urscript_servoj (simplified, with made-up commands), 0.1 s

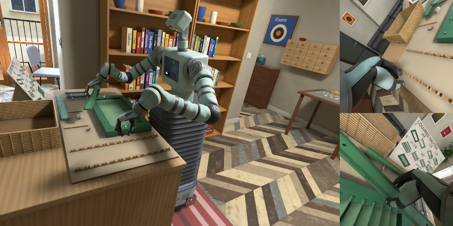R joints 42 31 -28 106 57 -124 101, 538 -188 110, 0 0 -100, 94 -34 0, 35, tips 13 14 104, 20 62 105, 5 62 105. L joints 27 62 -3 97 93 -87 21, 521 401 162, -1 0 -100, -94 34 1, 12, tips 12 -27 104, 20 -51 105, 6 -52 105. Torso joints 255. Base. Camera 771 1096 600, -50 -77 -40, -86 49 13
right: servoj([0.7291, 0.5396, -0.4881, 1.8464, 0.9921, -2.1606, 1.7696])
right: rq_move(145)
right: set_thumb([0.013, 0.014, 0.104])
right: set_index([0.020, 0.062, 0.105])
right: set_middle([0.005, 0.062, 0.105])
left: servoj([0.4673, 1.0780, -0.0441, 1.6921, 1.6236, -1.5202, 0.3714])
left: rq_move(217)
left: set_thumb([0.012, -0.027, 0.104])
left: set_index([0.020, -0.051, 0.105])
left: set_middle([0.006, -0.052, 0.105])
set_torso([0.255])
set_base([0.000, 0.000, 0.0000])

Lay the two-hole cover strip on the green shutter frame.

right: servoj([0.8081, 0.4823, -0.5746, 1.7863, 0.9708, -2.0408, 1.6399])
right: rq_move(192)
right: set_thumb([0.014, 0.032, 0.101])
right: set_index([0.019, 0.051, 0.103])
right: set_middle([0.005, 0.055, 0.104])
left: servoj([0.4661, 1.0767, -0.0438, 1.6912, 1.6228, -1.5187, 0.3694])
left: rq_move(218)
left: set_thumb([0.013, -0.027, 0.104])
